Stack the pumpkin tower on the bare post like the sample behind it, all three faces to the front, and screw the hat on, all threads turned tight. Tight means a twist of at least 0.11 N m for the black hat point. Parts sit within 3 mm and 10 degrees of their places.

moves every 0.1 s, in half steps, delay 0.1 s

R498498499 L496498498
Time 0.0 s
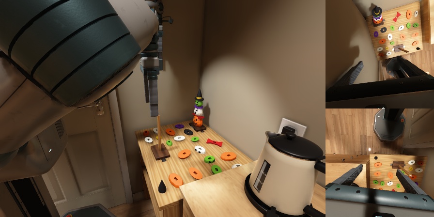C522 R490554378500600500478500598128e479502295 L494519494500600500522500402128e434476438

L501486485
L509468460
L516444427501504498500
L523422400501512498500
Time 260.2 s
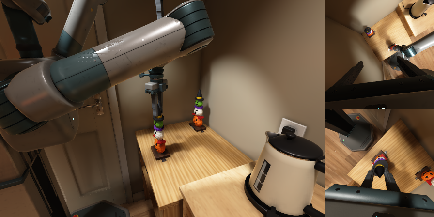C522 R493585433500600501565500576034e516493354 L501473483507600499491500400128e431443441

R498500499499656502500e476456515
R498500499500656500500
R497500498500656500500
R497498498500656500500
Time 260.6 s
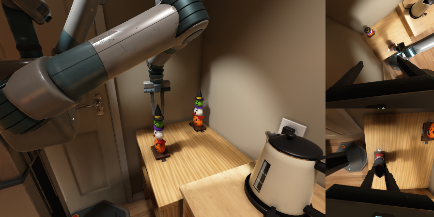C522 R493585433500600500600500503034e512486356 L501473483507600499491500400128e431443441

R497498498499658502500e468452519
R497498498499658502500
R497498498500656500500
R497498498500656500500
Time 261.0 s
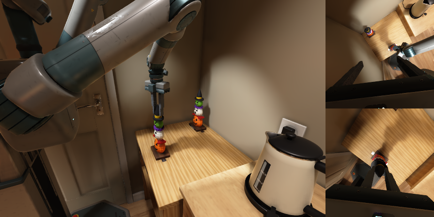C522 R493585433500600500569500428034e507478359 L501473483507600499491500400128e431443441

R497498498500656500500
R497498498500656500500e449448534
R496498499500656500500
R496498499500656500500
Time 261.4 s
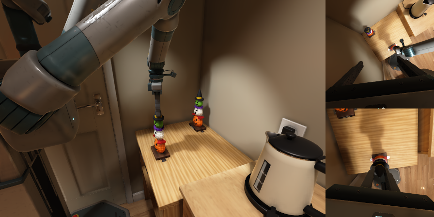C522 R493585433500600500493500400034e500469363 L501473483507600499491500400128e431443441

R497498500500648500500
R497498500500610500500
R497498500500566500500
hold
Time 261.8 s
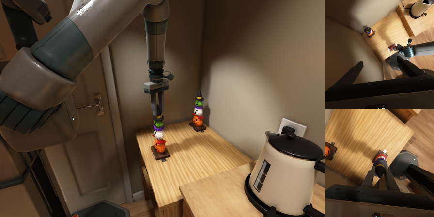C522 R493585432500600500425500434034e491461368 L501473483507600499491500400128e431443441

hold
hold
hold
R497498500500500500510
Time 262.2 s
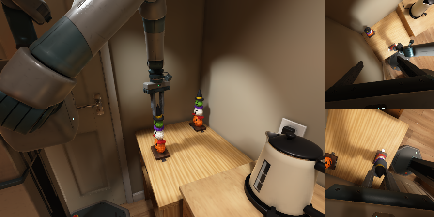C522 R493585432500600500417500445034e489460369 L501473482507600499491500400128e431443441

hold
hold
hold
R500500497500492500500
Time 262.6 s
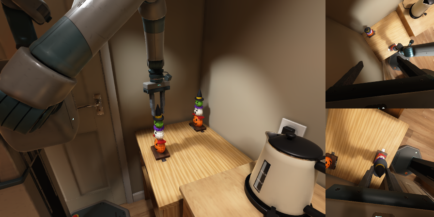C522 R493585433500600500417500445044e489460370 L501473483507600499491500400128e431443441

R500500497500454500500
R497498498500410500500
R498498499500374500500
R500498497500356500500
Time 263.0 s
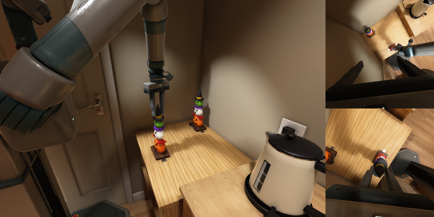C522 R492585433500600500429500430044e492462368 L501473483507600499491500400128e431443441

R500500497500350500500
R498498499501348498500
R498498499501346498500e552560471
R497498500501346498500
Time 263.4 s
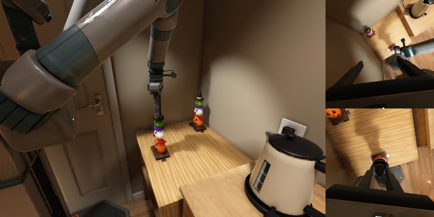C522 R493585432500600500499500400044e501470362 L501473483507600499491500400128e431443441

R497500500500346500500
R498500499500348500500e540558480
R500498500500348500500
R498498499500348500500
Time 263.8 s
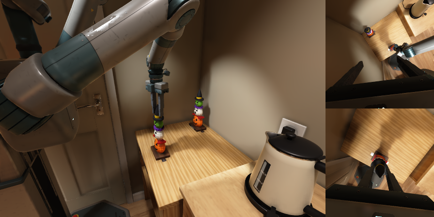C522 R492585433500600500573500431044e508479358 L501473483507600499491500400128e431443441

R497498500500346500500e531552486
R498498499500346500500
R498498499500346500500
R498500499500346500500e523548492
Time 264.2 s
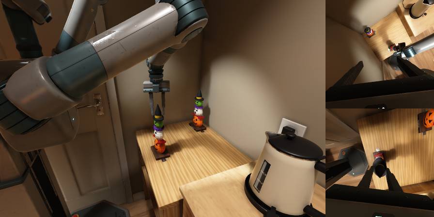C522 R493585433500600500600500506044e513487356 L501473483507600499491500400128e431443441

R498500499500346500500
R498498499500346500500
R497498500500346500500e516542495
R497498500500346500500
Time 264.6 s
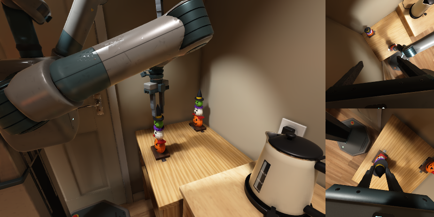C522 R493585432500600500563500578044e516494354 L501473483507600499491500400128e431443441

R497500500500348500500
R497498500500348500500e512536497
R498500499500348500500
R498498499500354500500
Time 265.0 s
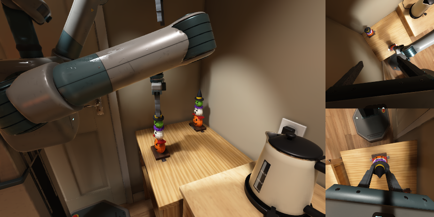C522 R493585433500600500486500599044e519500354 L501473483507600499491500400128e431443441

R498500499500392500500
R498498499501436498500
hold
hold
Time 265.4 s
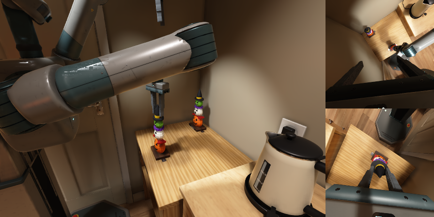C522 R493585432499600500430500571044e520504353 L501473483507600499491500400128e431443441

hold
hold
R497498500500500500484
hold
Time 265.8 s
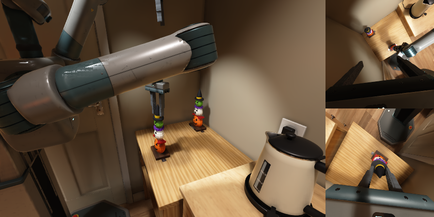C522 R493585432500600501426500568044e520504353 L501473483507600499491500400128e431443441

hold
hold
R498498499500508500500e498494503
R498498499500544500500e496486502
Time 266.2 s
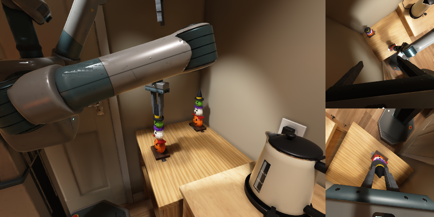C522 R493585432500600500427500568033e520504353 L501473483507600499491500400128e431443441

R498498499500588500500
R498498499500624500500
R498498499500638500500e491474506
R498498499500618500500
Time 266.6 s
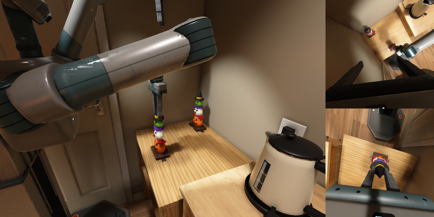C522 R493585432500600500463500593033e519501353 L501473483507600499491500400128e431443441

R498498499500592500500
R498498499500568500500
R498498499500558500500
R498498499500552500500
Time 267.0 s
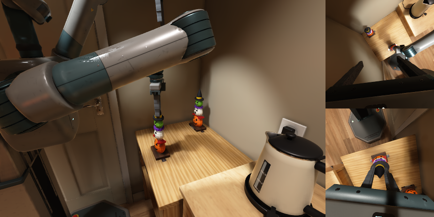C522 R493585433500600500513500599033e518498354 L501473483507600499491500400128e431443441

R498498499500556500500e495486504
R498498499500580500500
R498498499500610500500
R498498499500632500500e485468506
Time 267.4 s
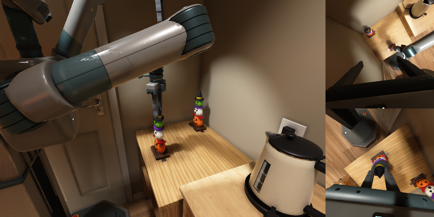C522 R493585433500600500546500589033e517496354 L501473483507600499491500400128e431443441

R498498499500644500500
R498498499500650500500e480460510
R498498499500652500500
R498498499500652500500e478458513
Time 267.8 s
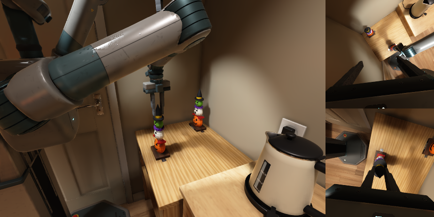C522 R493585433500600500595500532033e515490355 L501473483507600499491500400128e431443441

R497498498500652500500
R497498498500652500500e474454515
R497498498500652500500
R497500498500652500500e468452519
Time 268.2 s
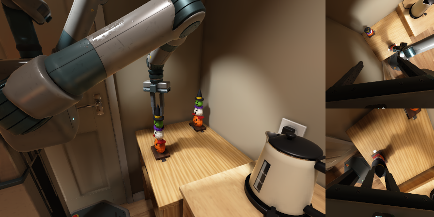C522 R493585433500600500588500453033e511483357 L501473483507600499491500400128e431443441

R497500498500652500500
R497500498500652500500e462450524
R497500498502652501500
R497500498500652500500
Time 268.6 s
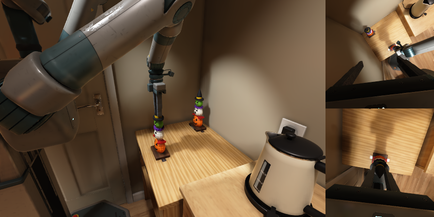C522 R493586433500600500526500403033e505475360 L501473483507600499491500400128e431443441

R496500499500646500500e450450533
R496498499500622500500
R497498500500592500500
R497498500500568500500
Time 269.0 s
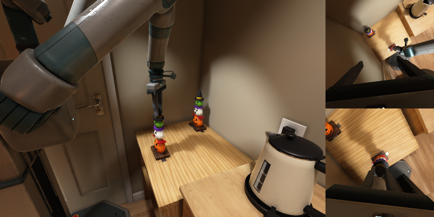C522 R493586432500600500454500411033e498467364 L501473482507600499491500400128e431443441

R497498500500556500500
R497498500500552500500
R497498500500548500500
R497498500500536500500
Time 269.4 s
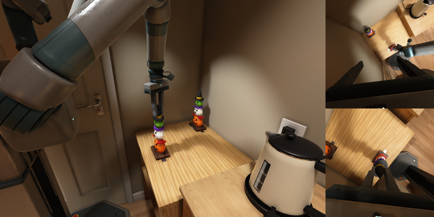C522 R493586432500600500429500430033e494463367 L501473482507600499491500400128e431443441

hold
hold
hold
hold
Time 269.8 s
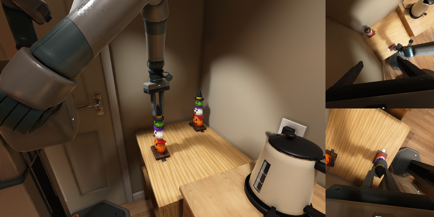C522 R493586432500600500420500439033e491462368 L501473482507600499491500400128e431443441

hold
R497498500500500500511
hold
hold
hold
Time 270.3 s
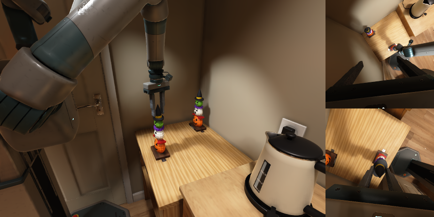C522 R493586433500600500420500440044e491462369 L501473483507600499491500400128e431443441

R500500497500474500500
R500500497500432500500
R498500499500392500500
R498498499502368501500
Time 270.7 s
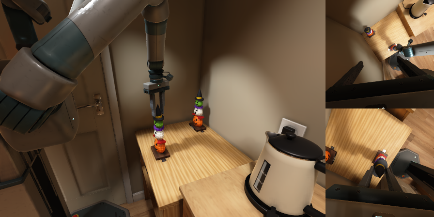C522 R493586433500600500428500431044e493463368 L501473483507600499491500400128e431443441

R498498499502358501500
R498498499500354500500
R498498499501352498500
R498498499501352498500e545556477
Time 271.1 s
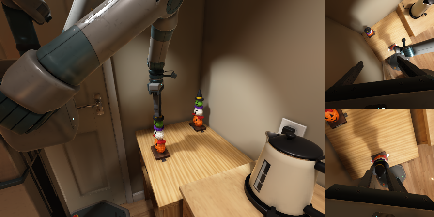C522 R493586432499600500492500400044e502471362 L501473483507600499491500400128e431443441

R498498499500350500500
R498498499500350500500
R497500500500350500500e535554484
R498500499500352500500
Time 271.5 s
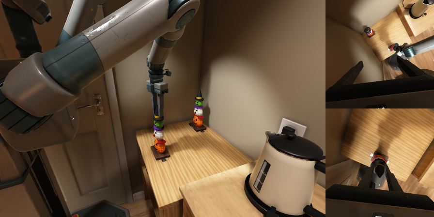C522 R493586432500600500566500425044e508479359 L501473483507600499491500400128e431443441

R497500500500352500500
R497498500500352500500e527550488
R498498499500352500500
R498498499500352500500e521544488
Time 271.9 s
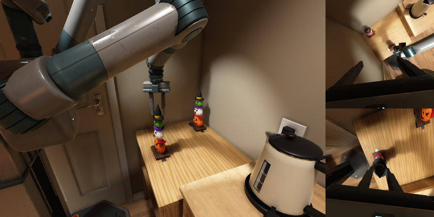C522 R493586433500600500600500495044e513487356 L501473483507600499491500400128e431443441

R498498499500350500500
R497498500500350500500
R498500499500350500500e518542493
R498500499500352500500
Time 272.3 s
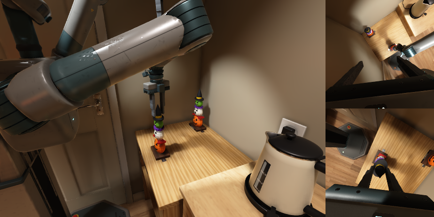C522 R493586432500600500573500568044e516493355 L501473483507600499491500400128e431443441

R497500500500352500500
R497498500500352500500e512536497
R497498500500350500500
R498498499500350500500
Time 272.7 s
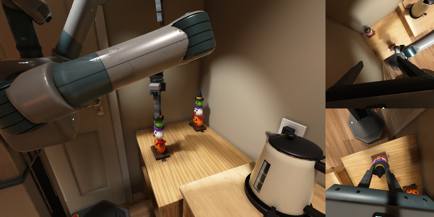C522 R493586433500600500502500600044e518499354 L501473483507600499491500400128e431443441

R498498499500374500500e508528499
R498498499500418500500
hold
hold
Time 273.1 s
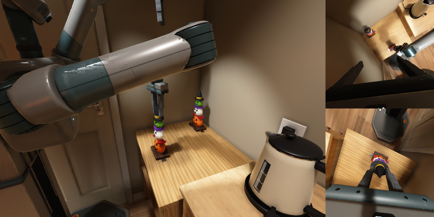C522 R493586433500600500438500578044e520503353 L501473483507600499491500400128e431443441

hold
hold
hold
R498498499500500500484
hold
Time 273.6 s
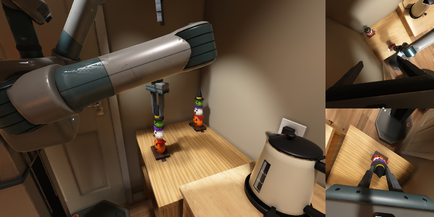C522 R493586432500600500433500574044e520504353 L501473483507600499491500400128e431443441

hold
hold
R498498499500522500500
R498498499500562500500
R498498499500602500500e494482505
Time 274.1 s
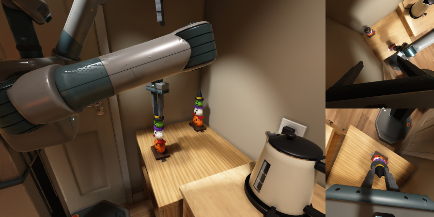C522 R493586432500600500434500575033e520504353 L501473483507600499491500400128e431443441

R498498499500626500500
R498498499500638500500
R498498499500640500500e489470504
R498498499500642500500
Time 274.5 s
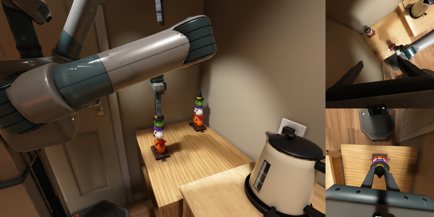C522 R493586433499600500487500599033e519500354 L501473483507600499491500400128e431443441

R498498499498642499500
R498500499498644499500e486466509
R498500499498644499500
R498500499500642500500
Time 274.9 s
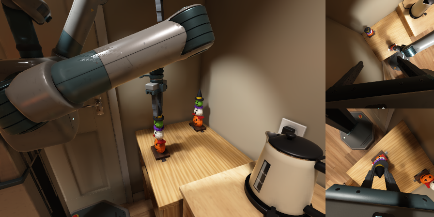C522 R493586433500600500559500581033e517495354 L501473483507600499491500400128e431443441

R498500499500642500500e483464510
R498500499500642500500
R497500498500642500500
R497500498500642500500e478460513
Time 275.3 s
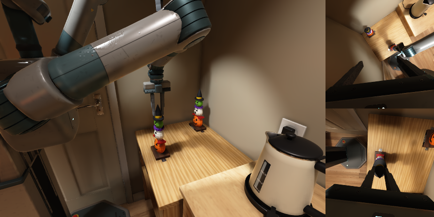C522 R493586433500600501598500517033e514489355 L501473483507600499491500400128e431443441

R497500498500642500500
R497500498499644502500
R497500498499644502500e471458518
R497500498499644502500
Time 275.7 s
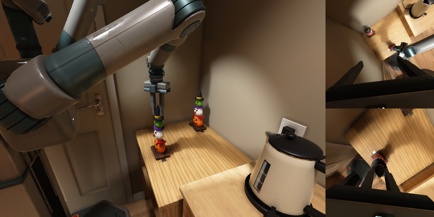C522 R493586433500600501583500444033e510482357 L501473483507600499491500400128e431443441

R497500498500642500500
R498500499500642500500
R498500499500642500500
R498500499499634502500e456454532
